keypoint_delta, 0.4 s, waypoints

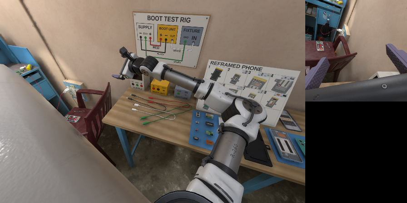R -177 289 590, -74 29 61, 36 -59 72, 110. Base. Camera 549, 0 68 73, 100 0 0

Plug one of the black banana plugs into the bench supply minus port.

R499516499516529459559638488
